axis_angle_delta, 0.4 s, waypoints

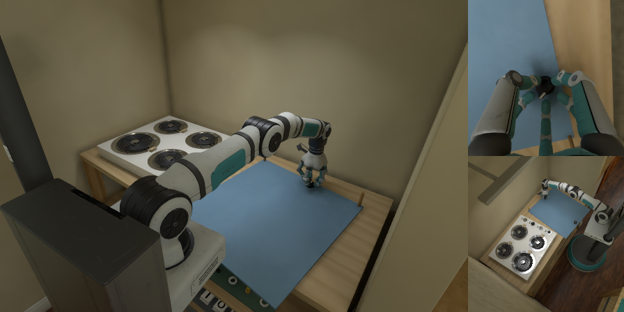R 810 -139 41, 6 -1 -100, 13 -99 2, 41, tips 0 -27 147, 27 -9 147, 17 24 146, -17 23 146, -28 -9 146. Base. Camera -239 -366 761, 74 44 -51, 52 -85 2

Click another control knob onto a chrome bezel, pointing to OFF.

position: 0.0 0.0 -0.2; gripper: 2.7; thumb: 0.0 0.8 0.0; index: -0.8 0.3 0.0; middle: -0.3 -0.4 0.0; ring: 0.4 -0.5 0.0; little: 0.7 0.3 0.0
base: 0.0 0.0 0.0
